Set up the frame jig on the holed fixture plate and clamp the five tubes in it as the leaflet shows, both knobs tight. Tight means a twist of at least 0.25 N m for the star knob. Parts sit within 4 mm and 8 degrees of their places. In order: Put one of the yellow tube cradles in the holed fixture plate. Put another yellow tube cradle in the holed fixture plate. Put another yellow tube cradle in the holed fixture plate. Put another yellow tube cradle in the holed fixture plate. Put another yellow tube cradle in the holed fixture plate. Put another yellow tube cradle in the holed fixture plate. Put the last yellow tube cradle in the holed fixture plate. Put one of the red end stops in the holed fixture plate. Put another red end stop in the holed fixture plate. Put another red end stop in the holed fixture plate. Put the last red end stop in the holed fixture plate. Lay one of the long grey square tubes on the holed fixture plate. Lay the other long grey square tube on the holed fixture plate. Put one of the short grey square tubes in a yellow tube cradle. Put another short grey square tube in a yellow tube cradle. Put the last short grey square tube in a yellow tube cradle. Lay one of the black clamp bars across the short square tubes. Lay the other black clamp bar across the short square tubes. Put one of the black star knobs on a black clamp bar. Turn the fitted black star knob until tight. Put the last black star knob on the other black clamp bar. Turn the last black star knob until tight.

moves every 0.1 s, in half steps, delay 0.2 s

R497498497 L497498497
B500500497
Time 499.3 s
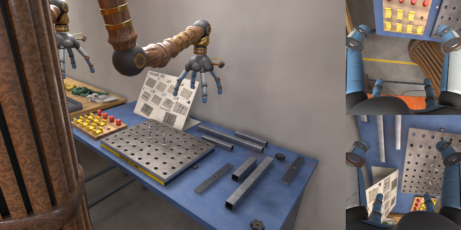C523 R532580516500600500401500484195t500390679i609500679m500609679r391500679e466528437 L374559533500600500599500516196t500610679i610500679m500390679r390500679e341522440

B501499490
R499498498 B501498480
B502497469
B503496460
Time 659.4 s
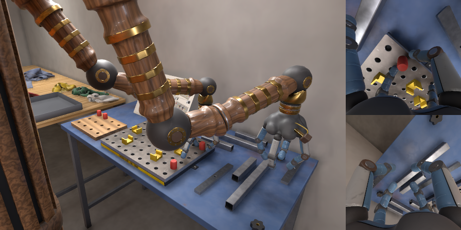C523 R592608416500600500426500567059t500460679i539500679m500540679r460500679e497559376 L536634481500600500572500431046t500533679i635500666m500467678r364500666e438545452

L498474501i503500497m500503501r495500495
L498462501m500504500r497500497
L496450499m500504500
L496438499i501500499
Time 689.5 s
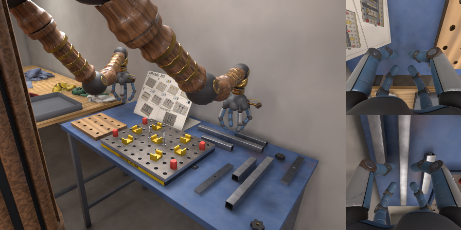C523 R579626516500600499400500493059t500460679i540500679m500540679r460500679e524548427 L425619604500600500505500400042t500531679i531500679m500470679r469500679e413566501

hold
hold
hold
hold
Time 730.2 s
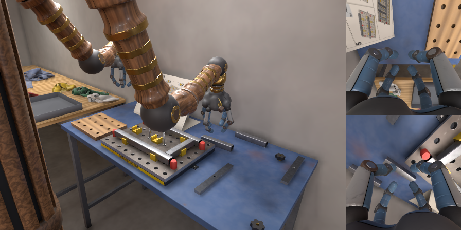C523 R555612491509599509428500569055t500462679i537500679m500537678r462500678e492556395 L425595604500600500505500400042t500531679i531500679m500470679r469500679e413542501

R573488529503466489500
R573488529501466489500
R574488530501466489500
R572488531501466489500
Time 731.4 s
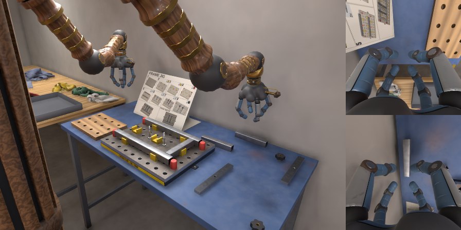C523 R603607512519596520402520500055t500462679i537500679m500537679r462500678e525533413 L425595604500600500505500400042t500531679i531500679m500470679r469500679e413542501

R497498497
R498498499500500500500
hold
hold
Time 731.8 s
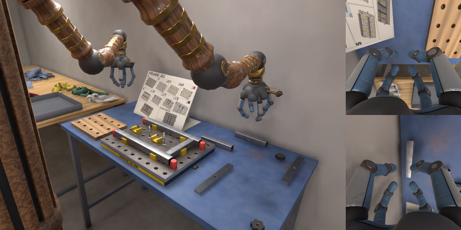C523 R604606513520596521402521498055t500462679i537500679m500537679r462500678e526532414 L425595604500600500505500400042t500531679i531500679m500470679r469500679e413542501

hold
R499498496
hold
R497498497
hold
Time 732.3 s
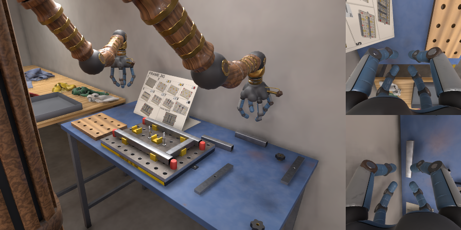C523 R604606513520596521402521498055t500462679i537500679m500537679r462500678e527531414 L425595604500600500505500400042t500531679i531500679m500470679r469500679e413542501

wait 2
R499506496e504500509 L499508498e504502507
R499522496e504516509 L499522496e504518507
R497538497e504530509 L499536496e503532505
R498546499e503532510 L499546498e502538506
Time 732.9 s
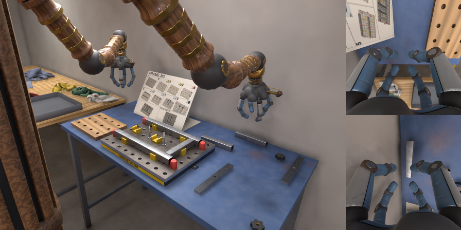C523 R604608513520596521402521498055t500462679i537500679m500537679r462500678e526534414 L425597604500600500505500400042t500531679i531500679m500470679r469500679e413545501

R499548498e503532510 L499548498e502536506
R499542498e504532509 L499542498e502536506
R499538498e504532509 L499540498e502536506
R499538496e504532507 L497538497e502536506
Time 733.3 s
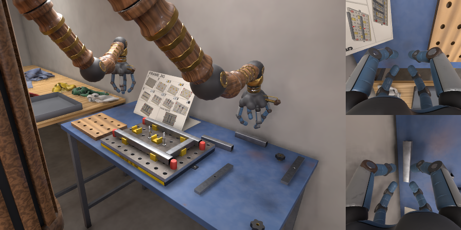C523 R604617513520596521402521498055t500462679i537500679m500537679r462500678e526541414 L425606604500600500505500400042t500531679i531500679m500470679r469500679e413552501

R499532496e504532507 L497532497e504534507
R499520498e506528507 L499520498e506528509
R498506499
hold
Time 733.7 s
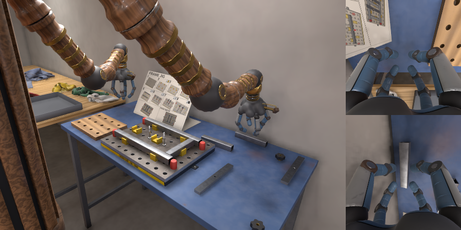C523 R604626513520596521402521498055t500462679i537500679m500537679r462500678e526550414 L424615604500600500505500400042t500531679i531500679m500470679r469500679e413561501

hold
hold
hold
R499512502500498500500
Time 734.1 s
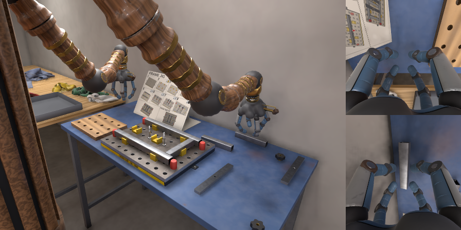C523 R604627513520596521402521498055t500462679i537500679m500537679r462500678e526552414 L425616604500600500505500400042t500531679i531500679m500470679r469500679e414563501

R497528505
R500532506502498499500
R502530506502498499500
R503528503
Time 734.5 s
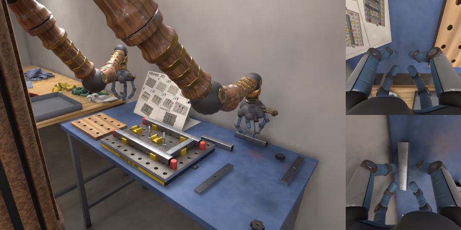C523 R603631514519596521402520497055t500462679i537500679m500537679r462500678e527551415 L425616604500600500505500400042t500531679i531500679m500470679r469500679e414563501

R503526503
R503522503
R502520501
R499512498
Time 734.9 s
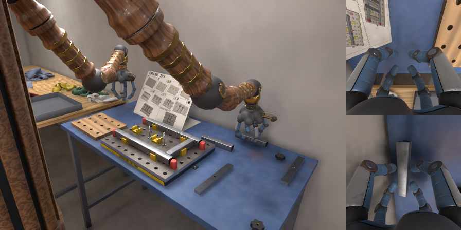C523 R604638515519596522402520496055t500462679i537500679m500537679r462500678e527548419 L425616604500600500505500400042t500531679i531500679m500470679r469500679e413563501

R499500498
Rt500503500i498500500m500498500r502500500
Rt500505500i496500500m500496500r504500500
Rt500505500
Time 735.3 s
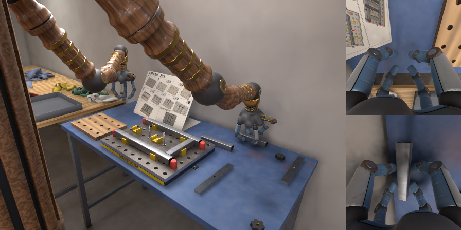C523 R605641516519596522402521497055t500462679i537500679m500537678r462500678e528546421 L425616604500600500505500400042t500531679i531500679m500470679r469500679e413563501

Rt500505500i501500500m500496500r504500500
Rt500501500i499500500m500499500r501500500
Rt500504498i493500498m500494498r506501498
Rt500508496i486499495m499488495r511501495
Rt500510495i484499493m499485493r514501494
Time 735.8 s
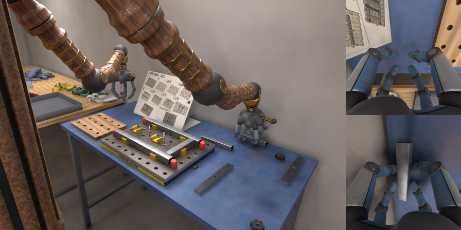C523 R605641516519596522402521496048t500467680i536500679m500535679r466499679e528546421 L425616604500600500505500400042t500531679i531500679m500470679r469500679e413563501

Rr512501495
Ri488496495m497489495r510502496
hold
R497490497i489494496m496490496r508504496
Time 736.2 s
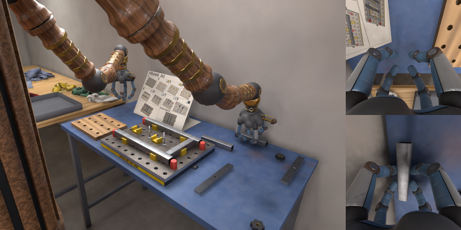C523 R605641516519596522402521496041t500470678i531503677m502531677r470498677e528546421 L425616604500600500505500400042t500531679i531500679m500470679r469500679e413563501

R494486493m495490496
R484488479
R470494464i490493495
R462494456
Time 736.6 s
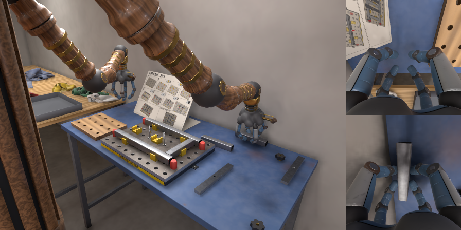C523 R604639515519596522402521496041t500470677i531503678m502530677r470498677e527548420 L425616604500600500505500400042t500531679i531500679m500470679r469500679e413563501

R462494458i490492495m495490496r508505497
R462498458
R465500461
R478504477i489491495m494490495r509506496
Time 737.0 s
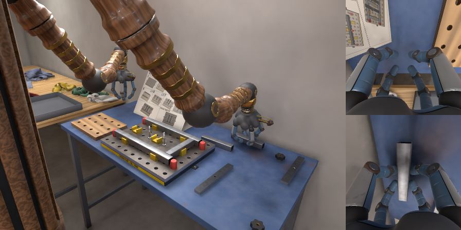C523 R595639505520595522402521497041t500470677i531503678m502530677r470498677e519562406 L425616604500600500505500400042t500531679i531500679m500470679r469500679e413563501

R494510491t500505498i492496496m496493497r507504497
R499508498t500502499i497498499m498497499r502501499
Rt500499500i501500500m500501500r499500500
R497492497t500499500i501500500m500501500r499500500
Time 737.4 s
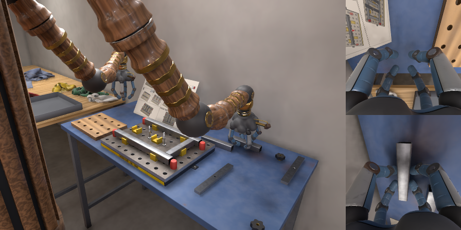C523 R593641503520596522402521496041t500470678i531503678m502530677r470498677e516565403 L425616604500600500505500400042t500531679i531500679m500470679r469500679e413563501

R496482493t500498500i502499500m500502500r498501500
R493470489t500498500i502499500m499502500r498501500
R491460490t500498500i502499500m499502500r498501500
R494452491t500498500i503499500m499503500r498501500
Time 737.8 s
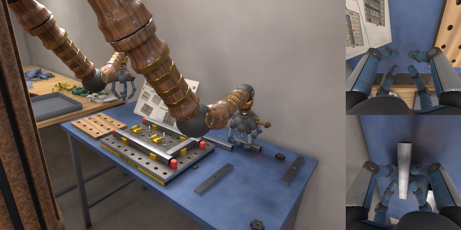C523 R592638502520596522402521497045t500467678i533503678m503532678r468498677e516565402 L425616604500600500505500400042t500531679i531500679m500470679r469500679e413563501

R496450493t500497501i503498501m499503501r497501501
R497468495m498503501r497501501
Rt500498501r497501501
Ri501499500
